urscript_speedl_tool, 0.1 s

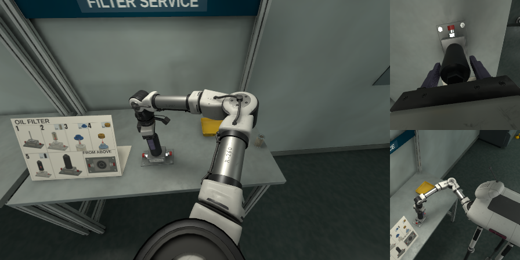R -201 528 464, 0 100 -1, 15 -1 -99, 68. Base. Head -5 44. Camera 666, 0 70 71, 100 0 0

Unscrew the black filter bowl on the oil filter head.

speedl(in_tool([0.000, 0.000, 0.000, 0.00, 0.00, 0.07]), a=5)
rq_move(191)
set_base([0.000, 0.000, 0.00])
set_head([0.00, 0.00])
